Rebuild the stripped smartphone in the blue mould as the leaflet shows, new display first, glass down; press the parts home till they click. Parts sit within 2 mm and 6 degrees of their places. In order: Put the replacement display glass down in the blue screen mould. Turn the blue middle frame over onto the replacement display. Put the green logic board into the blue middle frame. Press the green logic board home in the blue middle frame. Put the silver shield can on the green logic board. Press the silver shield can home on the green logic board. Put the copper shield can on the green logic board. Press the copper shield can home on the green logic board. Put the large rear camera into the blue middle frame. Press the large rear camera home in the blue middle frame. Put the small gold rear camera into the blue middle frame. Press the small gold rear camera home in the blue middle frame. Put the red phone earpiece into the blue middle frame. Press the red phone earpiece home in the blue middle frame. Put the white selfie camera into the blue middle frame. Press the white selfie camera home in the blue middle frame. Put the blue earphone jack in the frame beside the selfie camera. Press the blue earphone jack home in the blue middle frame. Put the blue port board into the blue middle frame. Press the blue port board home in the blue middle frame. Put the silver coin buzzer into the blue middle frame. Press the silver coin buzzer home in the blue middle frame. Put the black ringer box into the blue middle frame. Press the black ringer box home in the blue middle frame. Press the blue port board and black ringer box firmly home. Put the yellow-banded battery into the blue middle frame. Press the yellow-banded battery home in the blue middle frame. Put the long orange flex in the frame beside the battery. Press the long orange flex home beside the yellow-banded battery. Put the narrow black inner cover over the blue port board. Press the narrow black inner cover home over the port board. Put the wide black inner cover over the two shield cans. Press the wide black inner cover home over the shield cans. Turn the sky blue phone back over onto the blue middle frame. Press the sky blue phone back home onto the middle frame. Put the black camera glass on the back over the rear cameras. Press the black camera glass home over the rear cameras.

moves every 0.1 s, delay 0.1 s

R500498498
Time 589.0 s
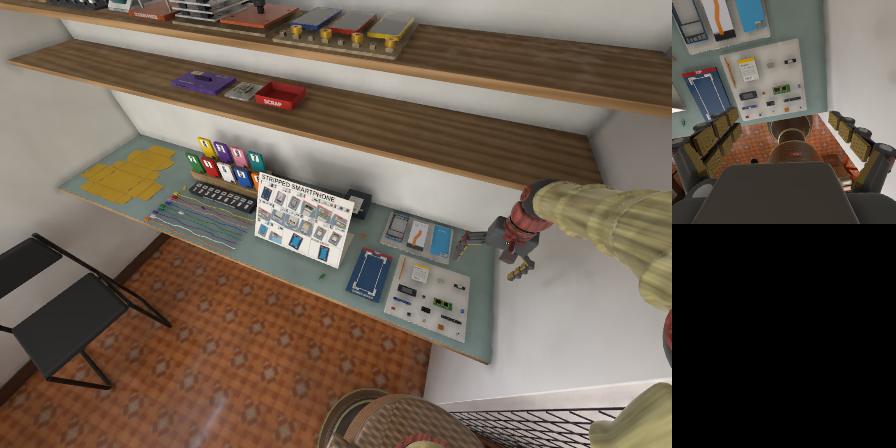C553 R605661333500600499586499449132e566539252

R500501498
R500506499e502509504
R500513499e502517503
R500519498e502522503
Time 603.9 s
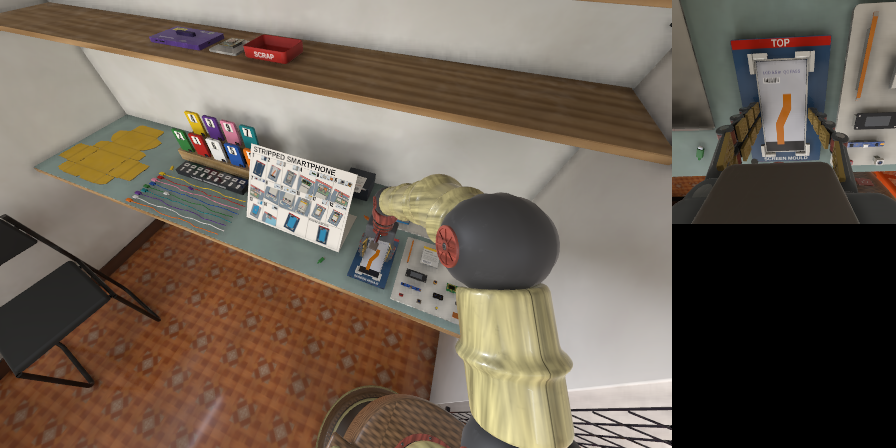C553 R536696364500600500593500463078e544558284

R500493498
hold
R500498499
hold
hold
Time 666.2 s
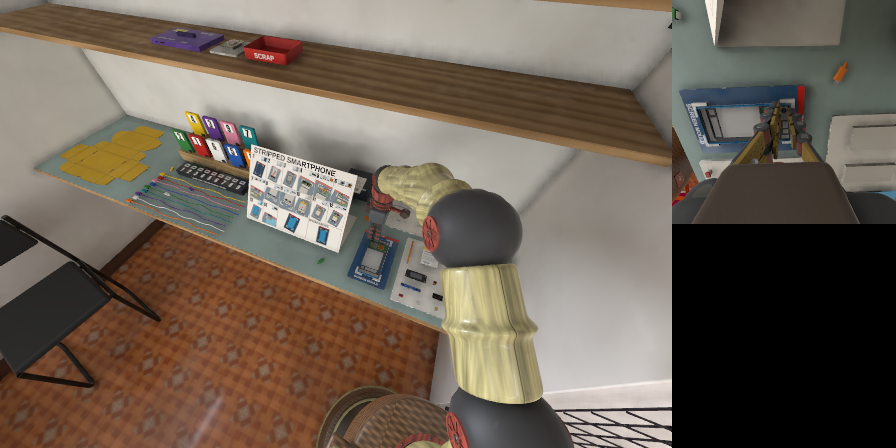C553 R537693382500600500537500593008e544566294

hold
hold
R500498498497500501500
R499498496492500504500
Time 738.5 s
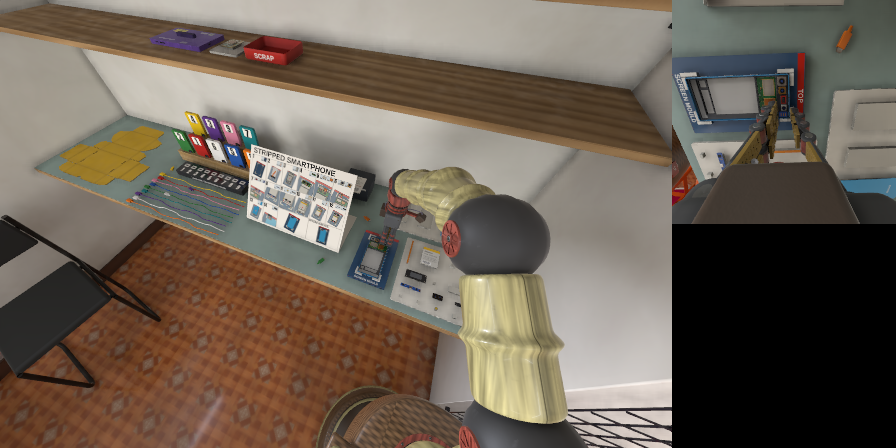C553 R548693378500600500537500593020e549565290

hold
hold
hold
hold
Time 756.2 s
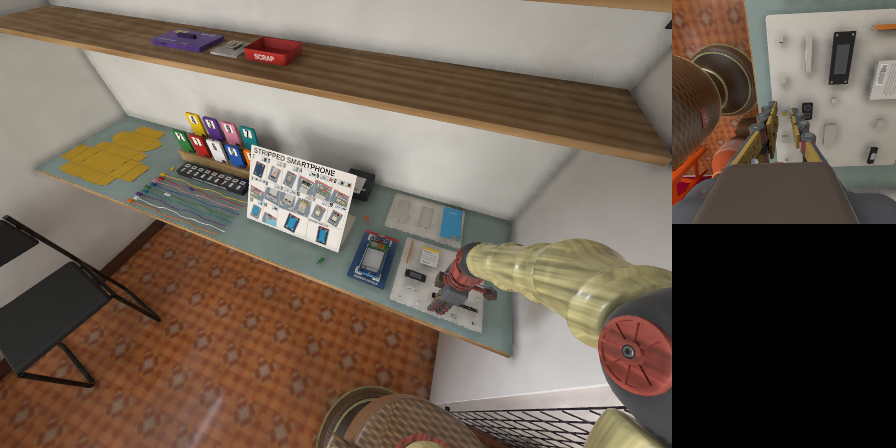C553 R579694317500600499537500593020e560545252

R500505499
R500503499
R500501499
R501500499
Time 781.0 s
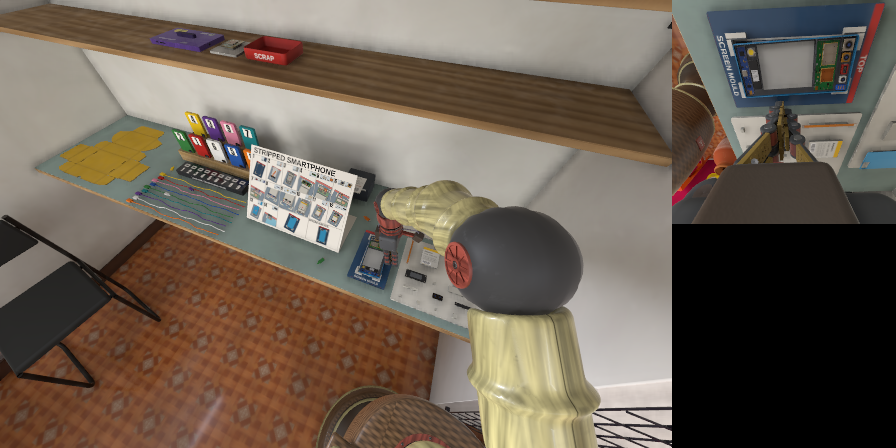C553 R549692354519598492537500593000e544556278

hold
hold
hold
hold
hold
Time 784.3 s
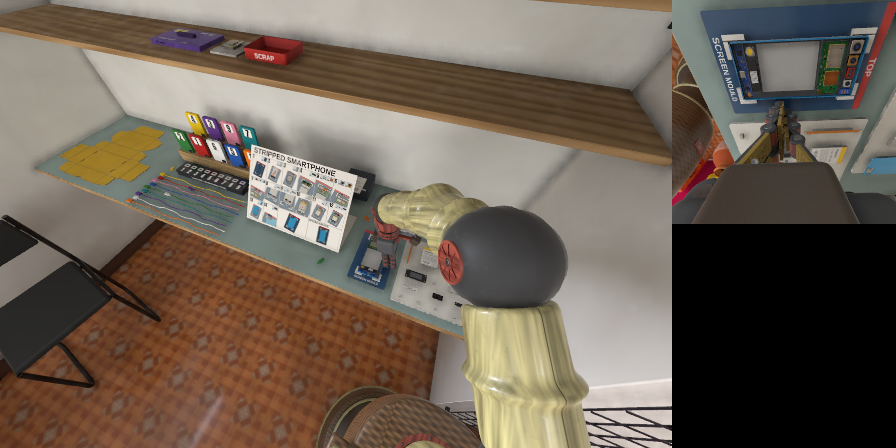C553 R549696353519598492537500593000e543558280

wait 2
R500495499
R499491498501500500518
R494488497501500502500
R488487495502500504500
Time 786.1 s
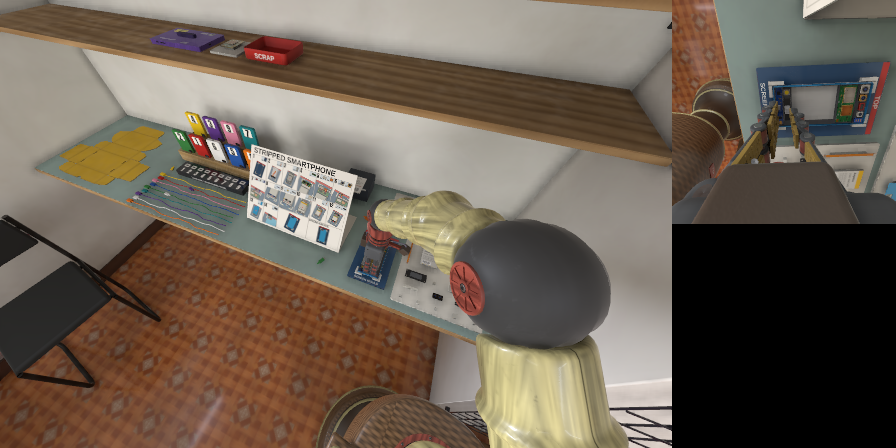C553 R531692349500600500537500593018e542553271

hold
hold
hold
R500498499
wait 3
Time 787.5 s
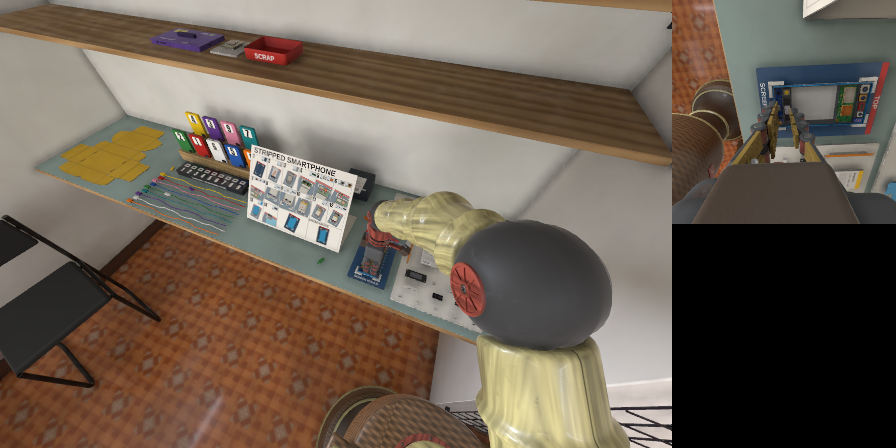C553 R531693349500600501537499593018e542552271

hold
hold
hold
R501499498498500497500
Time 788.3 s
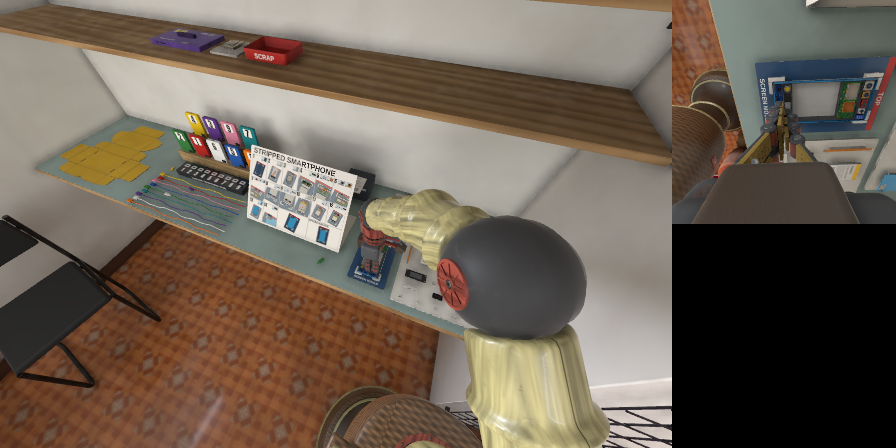C553 R532693348511599496537500593000e539554274

R504498496495500486500
R503501496496500489500
R502505498498500494500
R501508499
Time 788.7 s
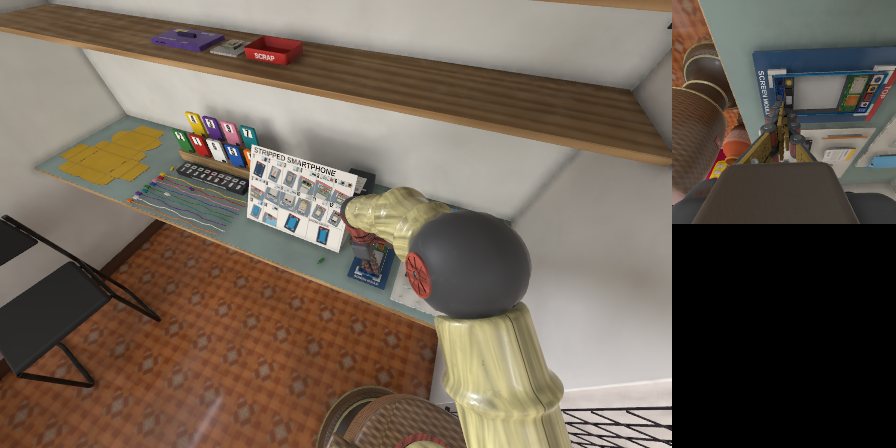C553 R534693347530594488537500593000e534558279

R501508499
R500508499
R500512498
R500516498
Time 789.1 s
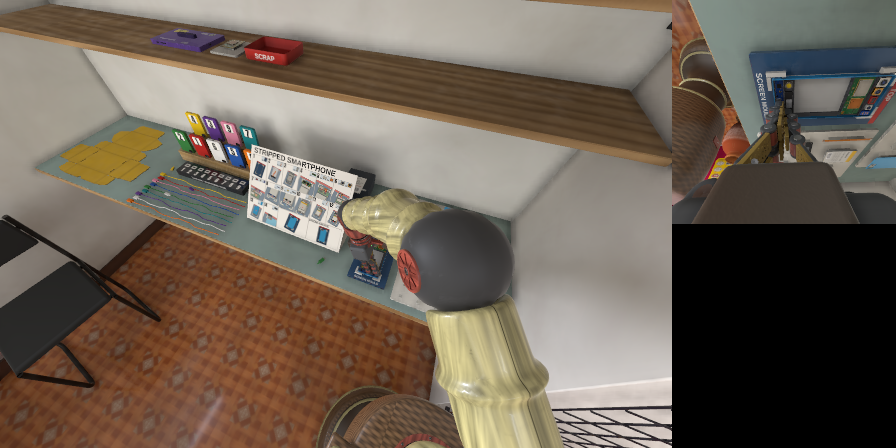C553 R534696348532594488537500593000e532560281

R500520498
R500521498
hold
hold
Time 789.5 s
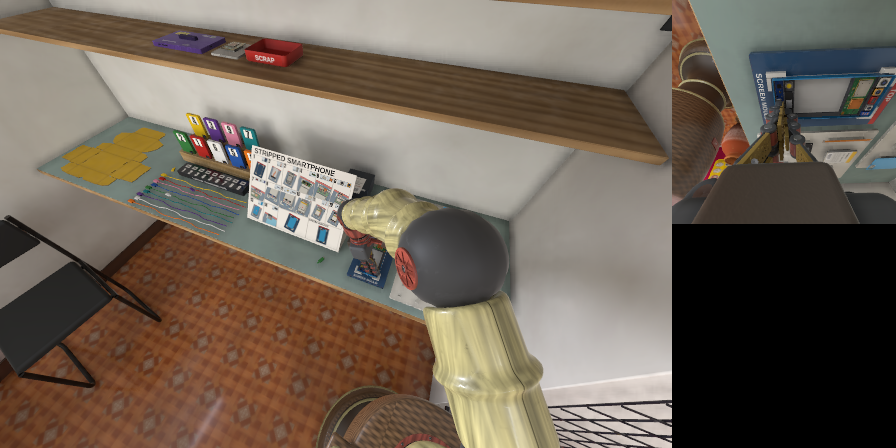C552 R533696350532594488536499593000e532561285

R500514498
R500507498
R500501498
R500495498
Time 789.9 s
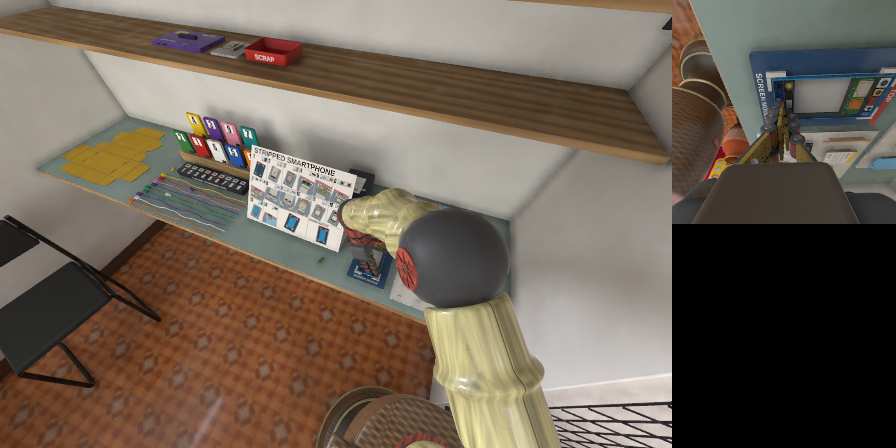C553 R533696349532594487536500593000e532561283

R500492497
R501491497
R501488497
R501487498
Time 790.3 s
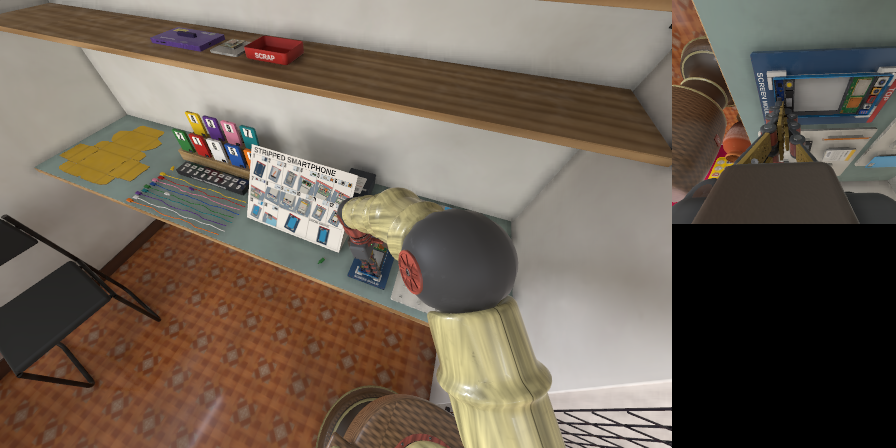C553 R534694347532594487537500593000e533559279

R500491499
hold
hold
hold
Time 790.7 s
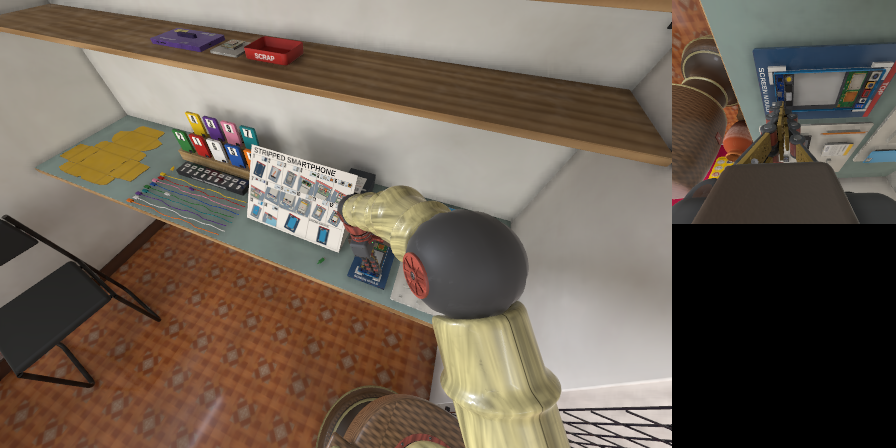C553 R534691347532594488537500593000e533557278

R501494498
R502491499500502501540
R509492501501508502540
R518495504502516503540
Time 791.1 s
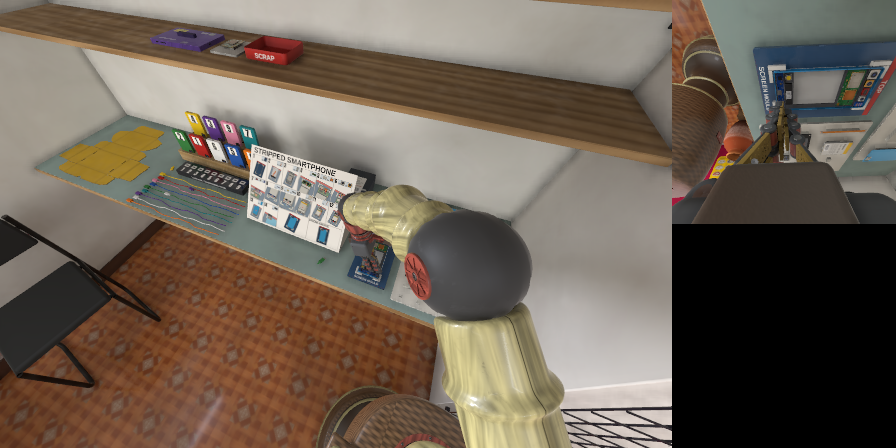C553 R534689347532594487538500593000e534557278

R529497507503523504540
R537497510504528505540
R541498511505532506540
R541498511506534505540
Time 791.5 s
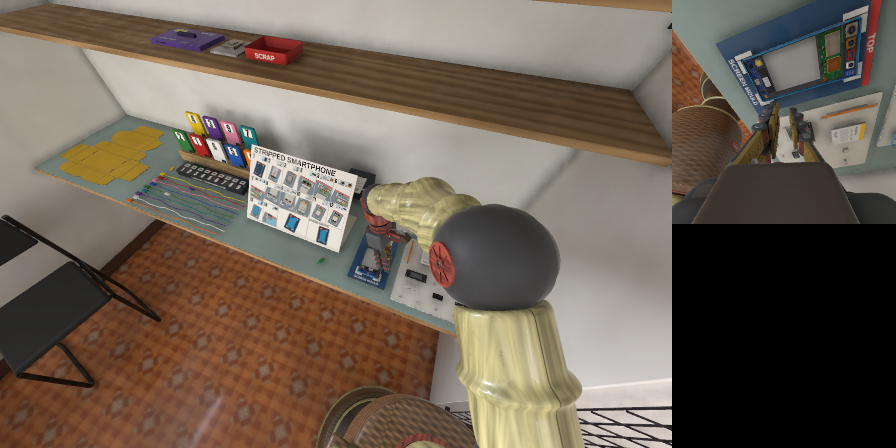C553 R546688350521596482565500576020e542557280

R541498510507536504540
R541498510508537503534
R541498510508537502500
R541498511508536501500
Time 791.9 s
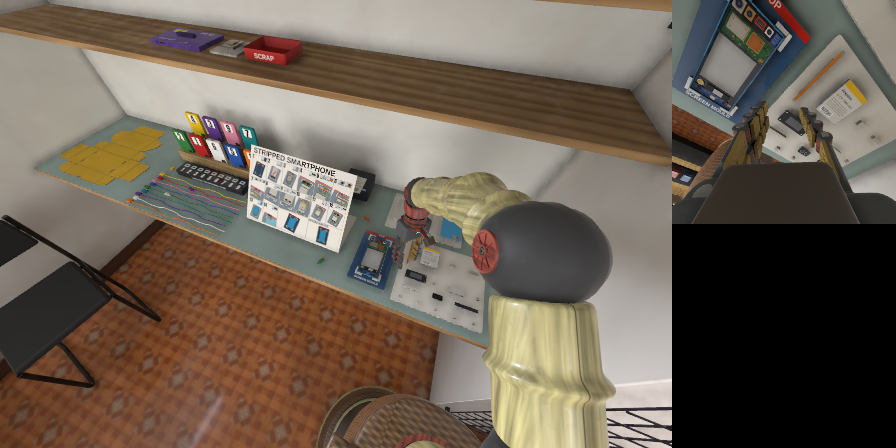C553 R563688355505599485595500531056e554557281

R540498511508533500500
R538499510507529499500
R531499508505524498500
R523500505504519498500
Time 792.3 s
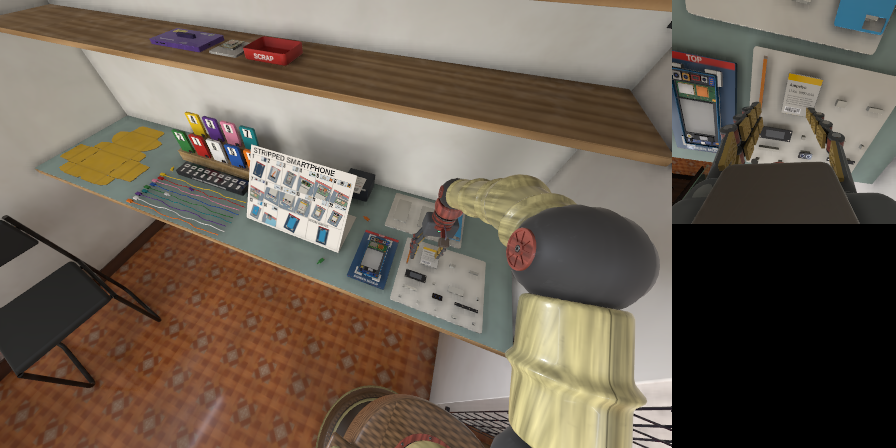C553 R580688361499600496598500480072e563558280

R512502502503510499500
R504503500
R500503499500500499500
hold
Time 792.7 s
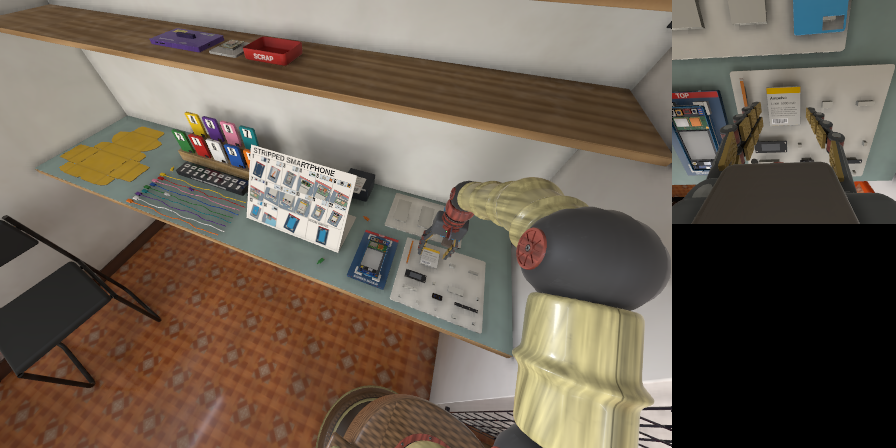C553 R586690363500600500593500463072e566558280

R500500499
hold
hold
hold
hold
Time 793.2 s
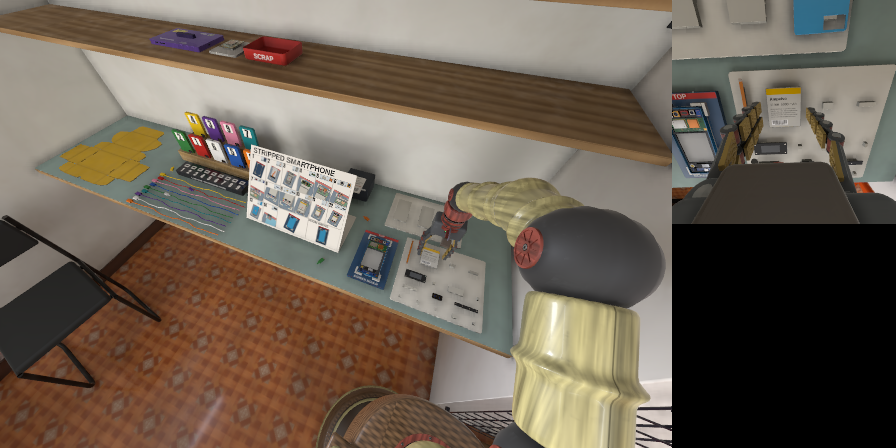C553 R586691363500600500593499463072e565559281

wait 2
R501504498
R501510498
R501511499
R500508499
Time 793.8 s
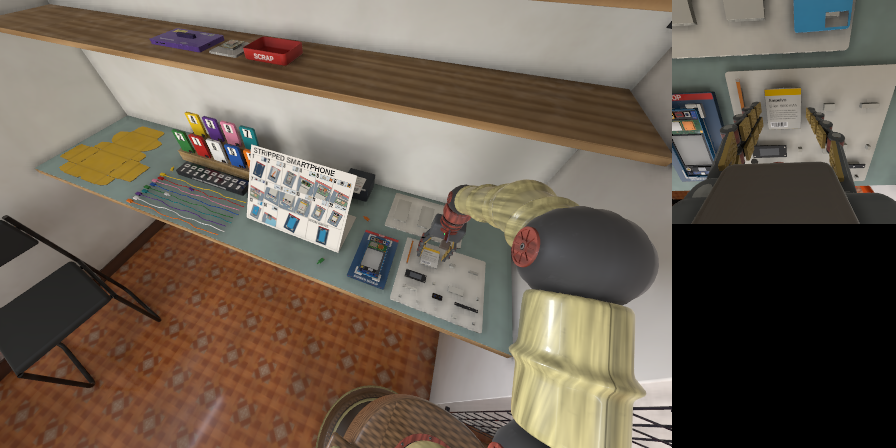C553 R586694363500600499593499463072e566560282

R500504499
R500502498
R500501499
hold
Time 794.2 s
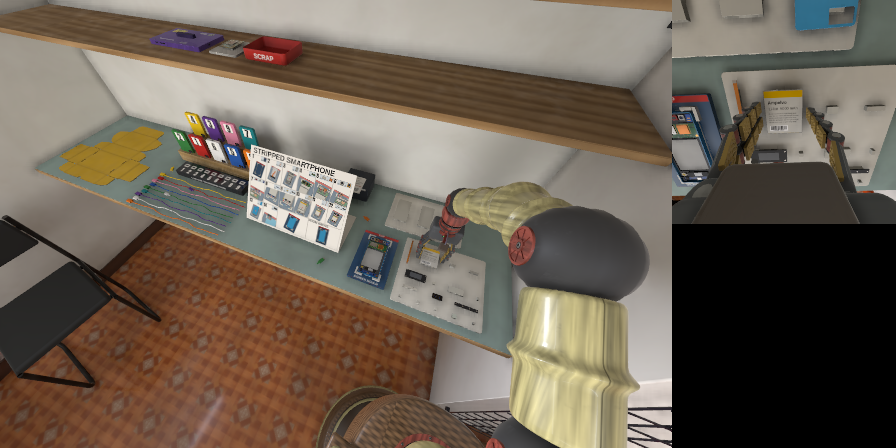C553 R586697363500600499593499463072e566561283

hold
hold
R501498498501500500486
hold
hold
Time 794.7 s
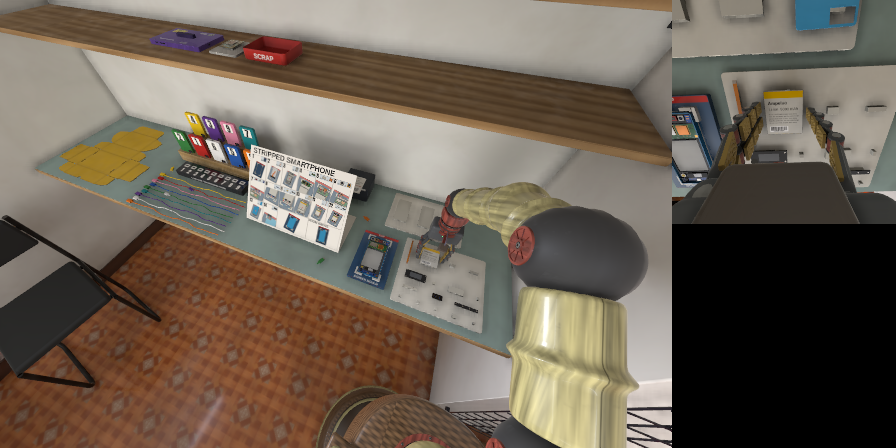C553 R586697363500600500593500463072e566561283

R500498499
hold
hold
hold
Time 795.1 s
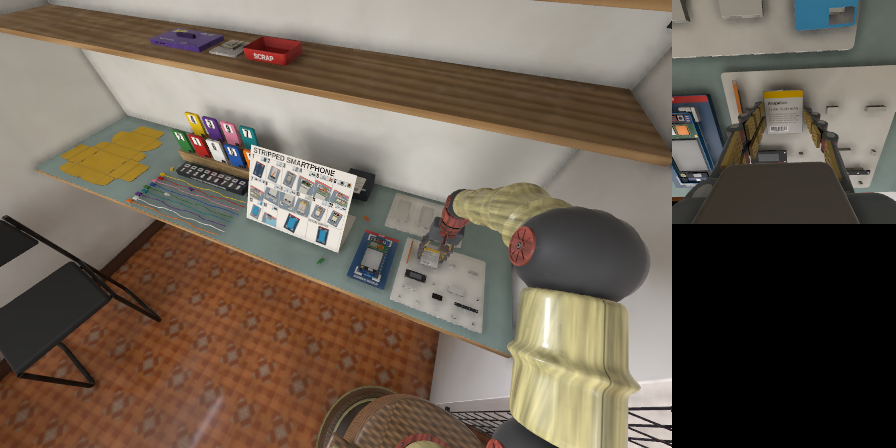C553 R586697363500600500593500463061e566561283

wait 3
R500495499
R499491499
R496485499
R490482498
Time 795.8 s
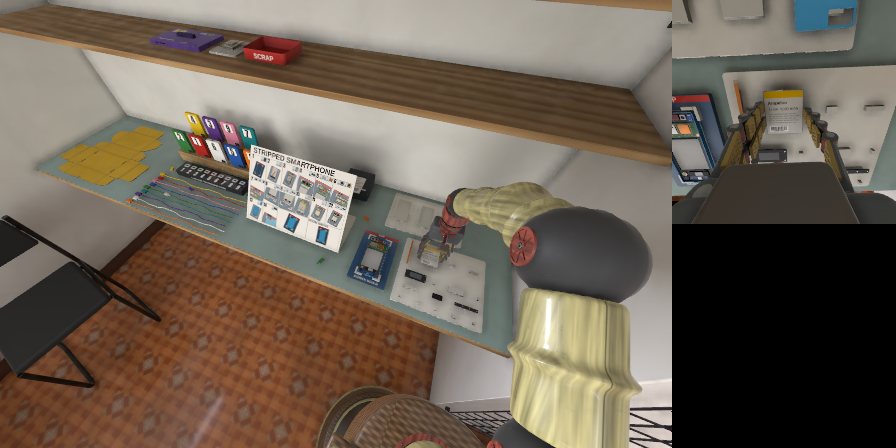C553 R586695363500600500593500463061e566561282

R477482498
R465486498
R458491498
R457496498
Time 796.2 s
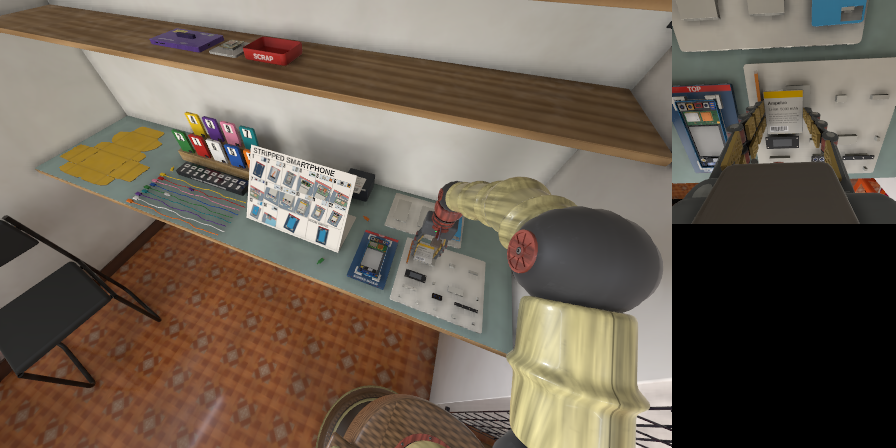C553 R577689363501600500593499463061e561557279

R458498498
R459498498
R458498498
R458499498
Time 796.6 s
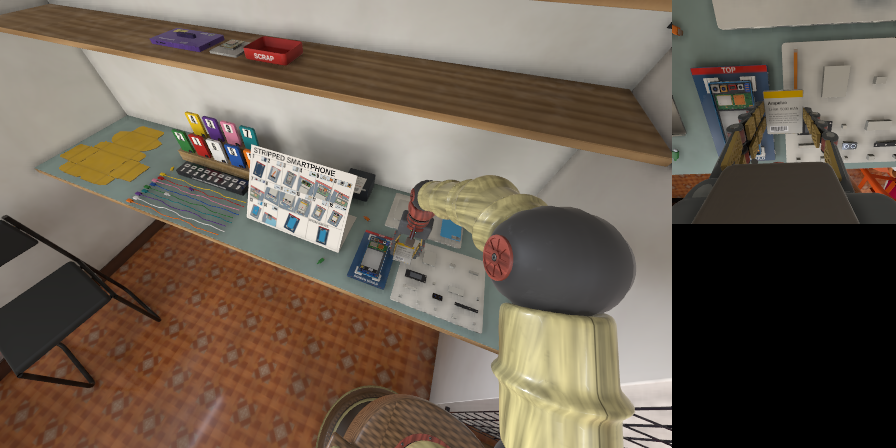C553 R558688362501600500593499463061e553555278

R458500498
R461500498
R469501498
R479503498
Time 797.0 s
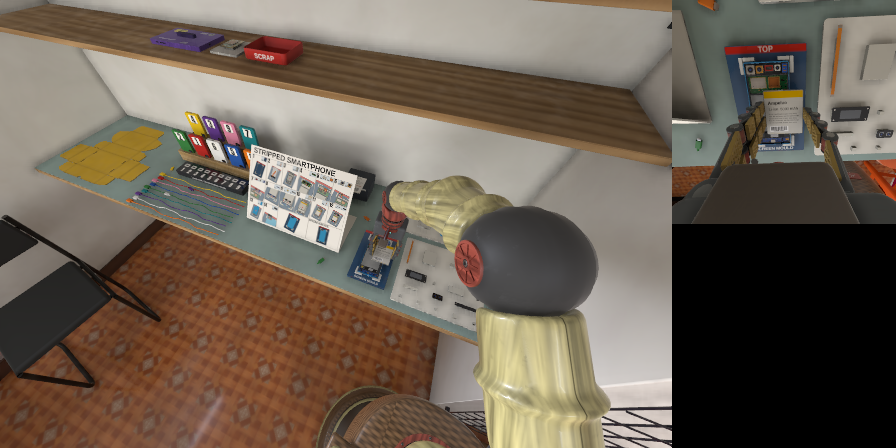C553 R540689362501600500593499463061e546555278

R489505498
R497505499500500501500
R500503499
R501501499
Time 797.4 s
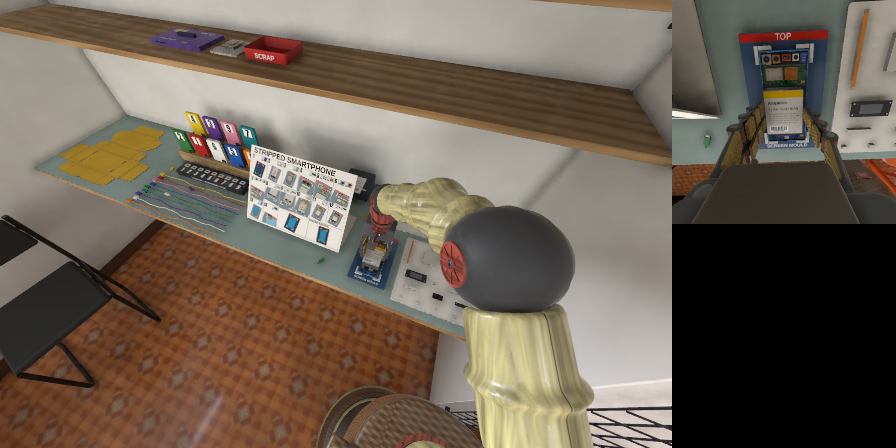C553 R534691361501600500593499463061e543557279

hold
hold
hold
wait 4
R500501499
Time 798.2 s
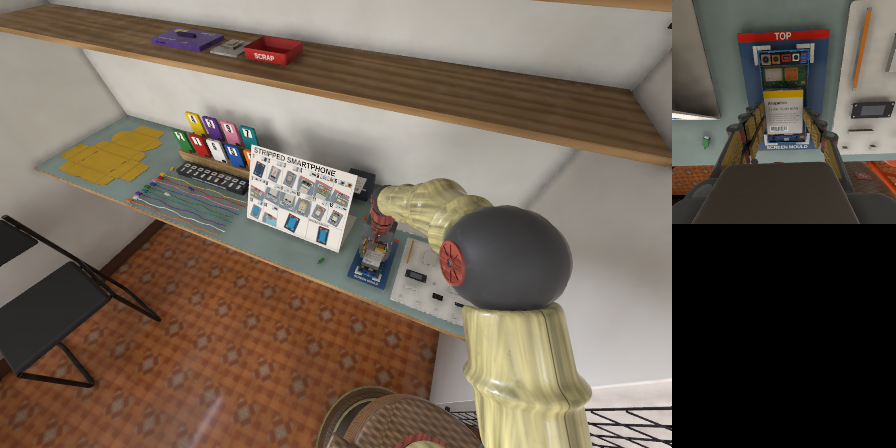C553 R534692361500600500593500463061e543557279

R500504499
R500504499
R500502499
R500501498
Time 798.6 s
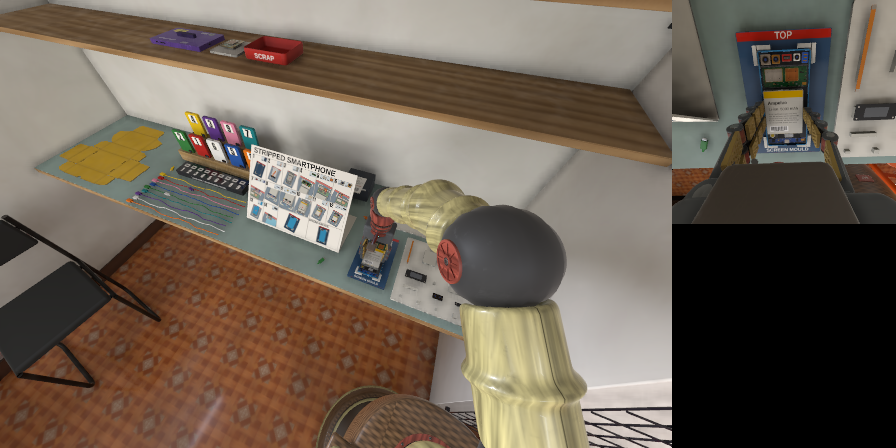C553 R534694362500600500593500463061e543558280

R500500498
hold
R500499499
hold
hold
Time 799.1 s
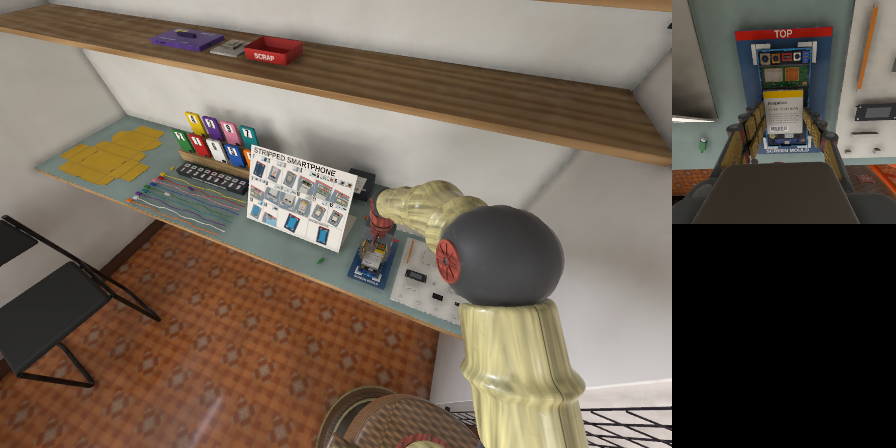C553 R534695362500600500593500463061e543558281

hold
R501498499500500500510
R501498499500500500507
hold
R500498498
hold
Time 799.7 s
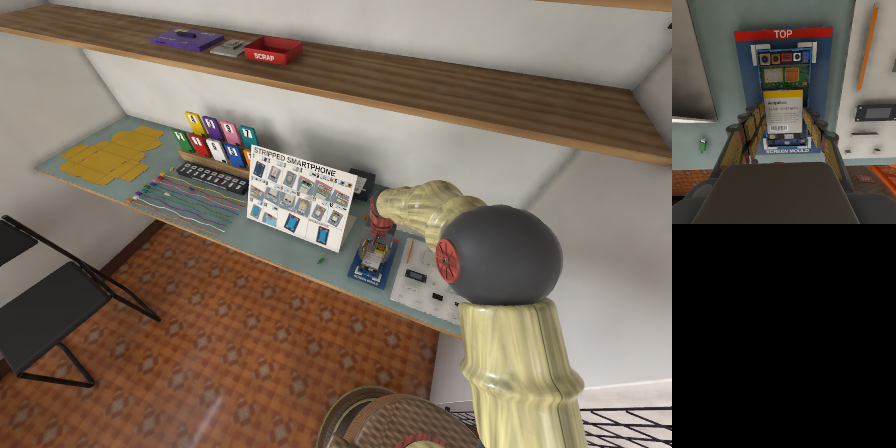C553 R534695362500600500593500463065e543558281

hold
R500497499
R500496499
R500494499
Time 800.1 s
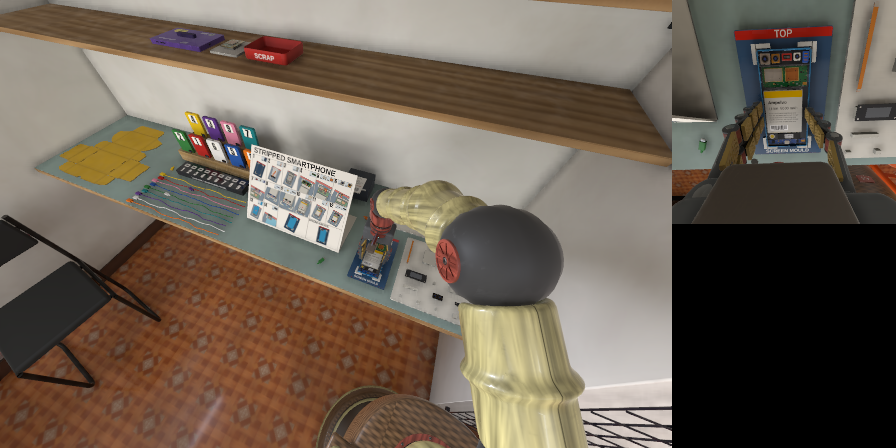C553 R534695361500600500593500463068e543558281

R500492499
R501492499
hold
hold
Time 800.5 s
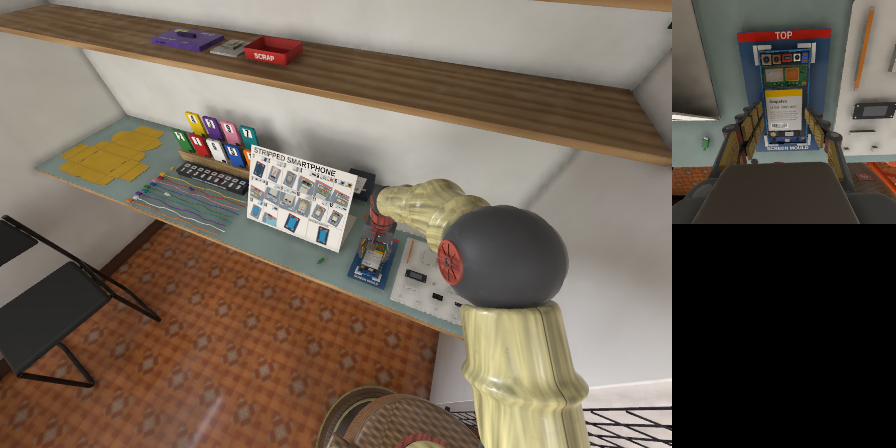C553 R534693362500600500593500463068e543557280

hold
R500498498500500500460
R500498498500500500460
R500498499500500500460
hold
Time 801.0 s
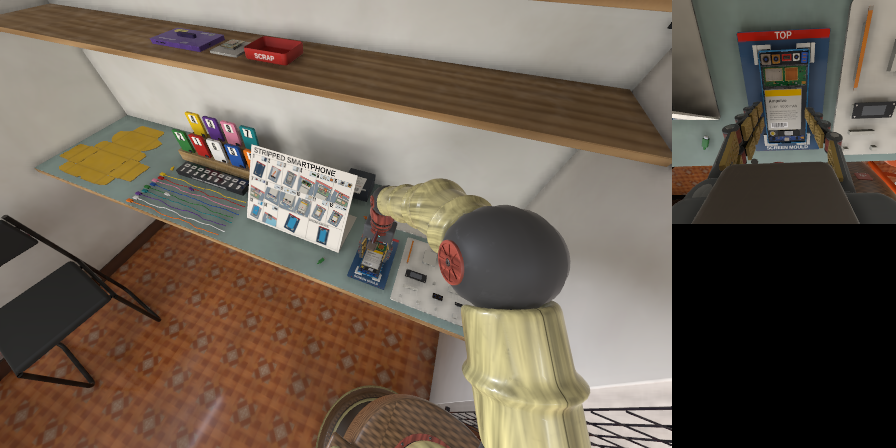C553 R534693361500600500593500463068e543557280

hold
R500498498500500500460
R500498498500500500460
R500498499501500500460
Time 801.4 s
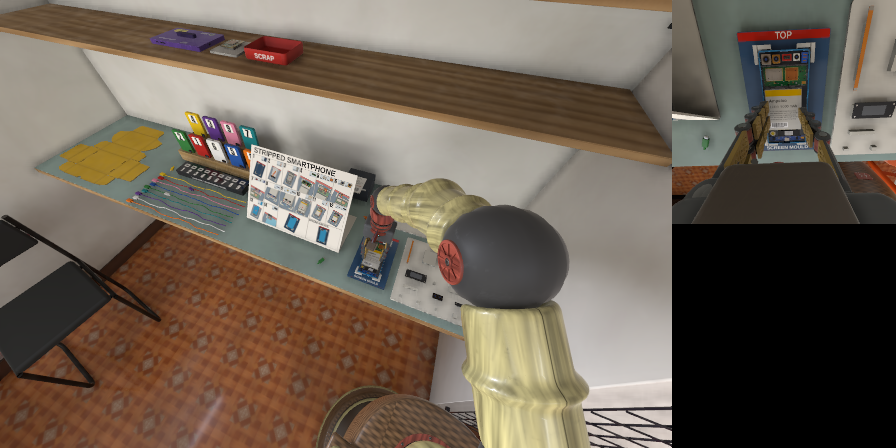C553 R534693361501600500593499463043e543557280

R501498499501500501462
hold
R501498499500500500500
hold
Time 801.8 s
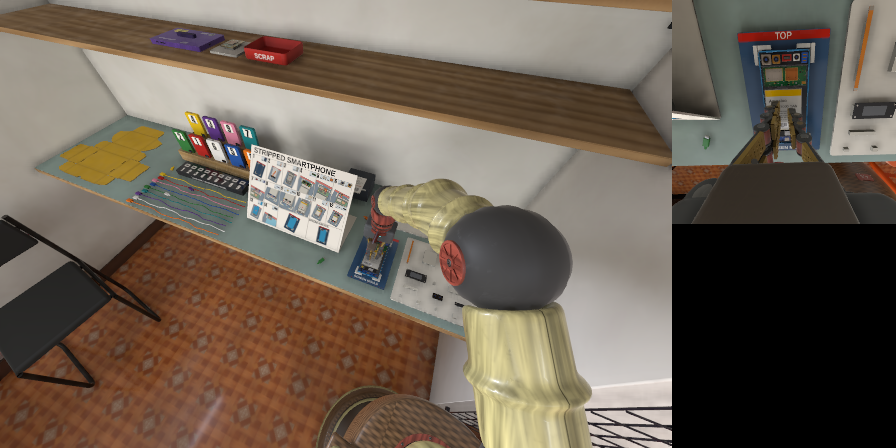C553 R534693362500600500593500463007e543557280

hold
hold
R500498498
hold
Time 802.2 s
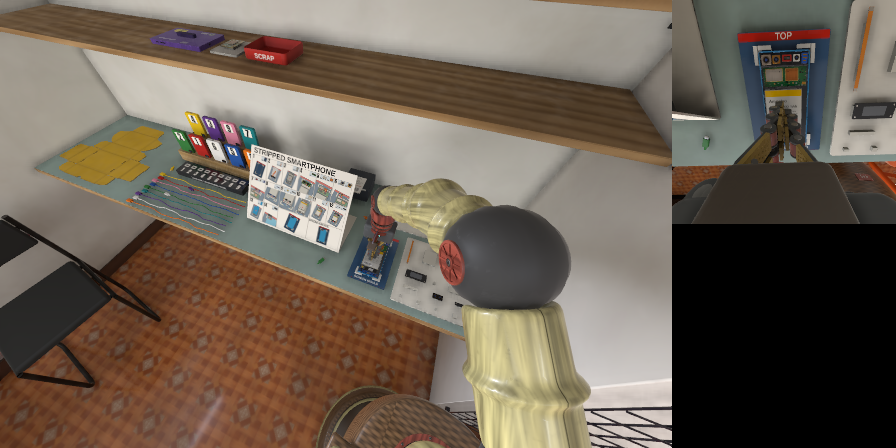C553 R534693362500600500593500463000e543557280

R500502498
R500507498
R500510499
R500509499
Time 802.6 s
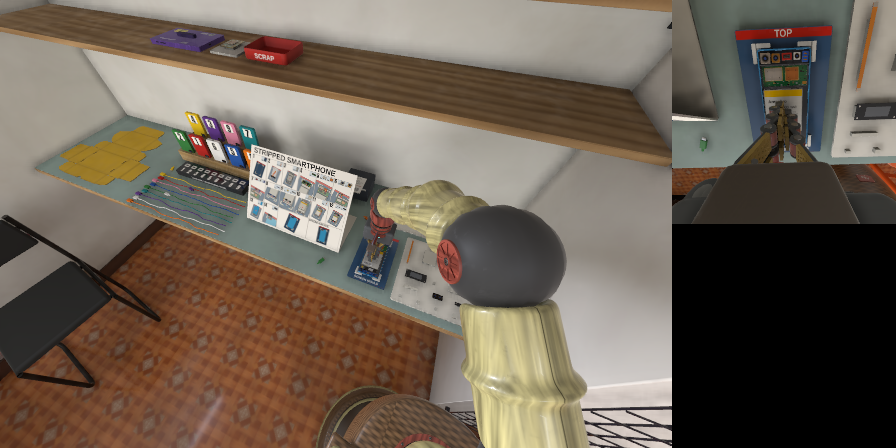C553 R534695361500600500593500463000e543558280

R500508499
R501511498
R501515498
R501519498
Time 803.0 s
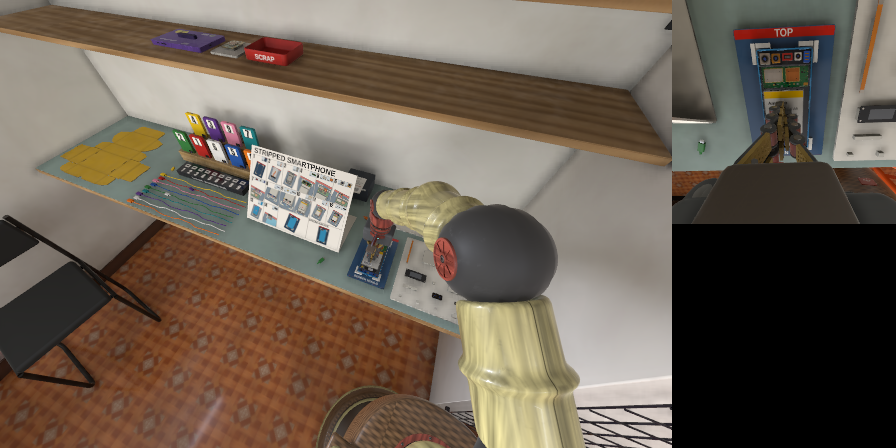C553 R534697363500600501593500463000e543560283

R500521498
Re498514507
hold
hold
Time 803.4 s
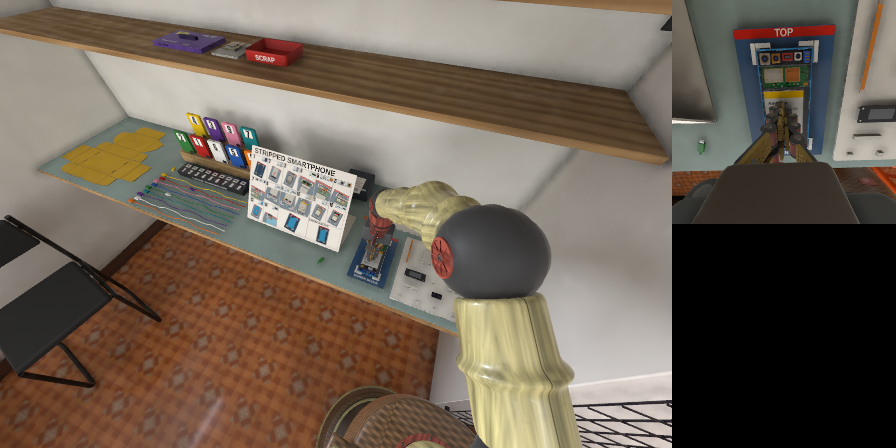C552 R534697364500600500593500463000e543561286

R501508498
R501495498
R501488498
R502483497500500500516
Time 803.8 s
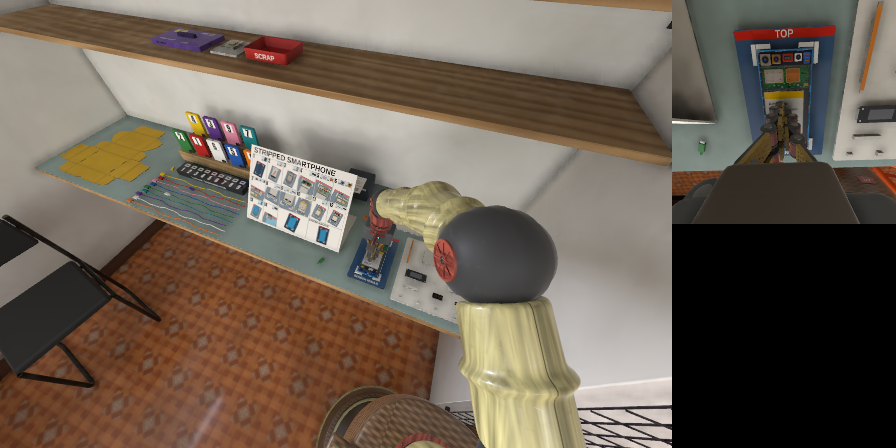C553 R534696362500600500593500463000e543560282

R509481497
R518483501
R530488505
R538493507
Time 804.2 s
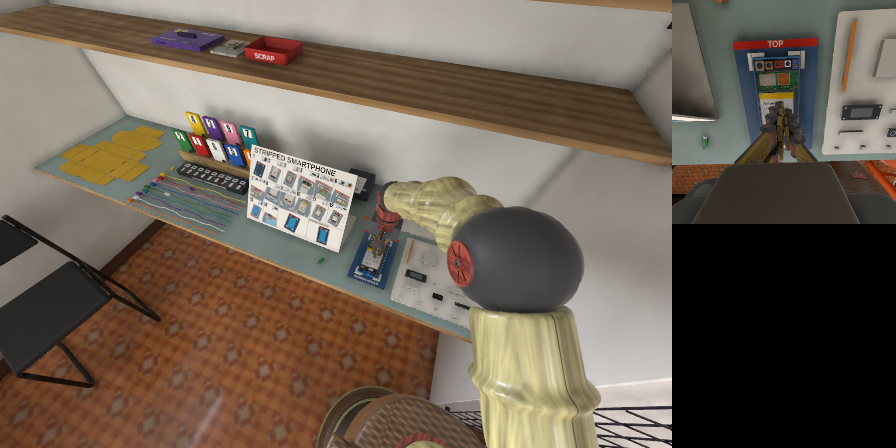C553 R540689363500600500593500463002e545557279

R541496508
R541497508
R541498508
R539500506
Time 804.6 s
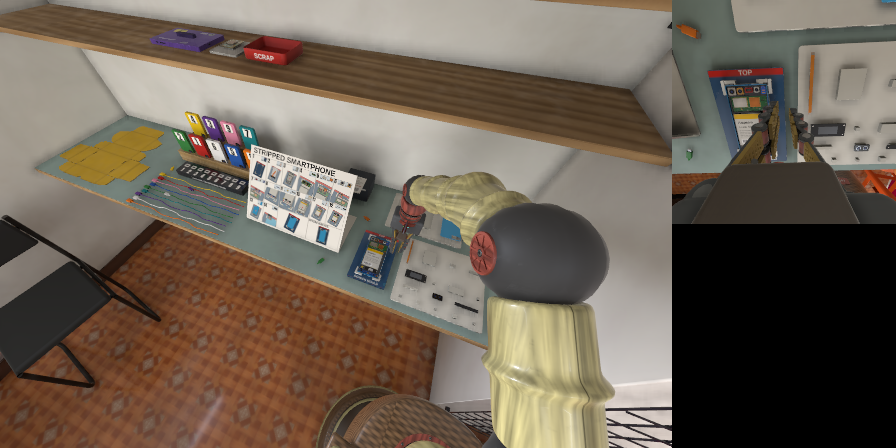C553 R557688367499600499593500463016e552558281

R532501505
R523501504501499499500
R512503502
R503504500
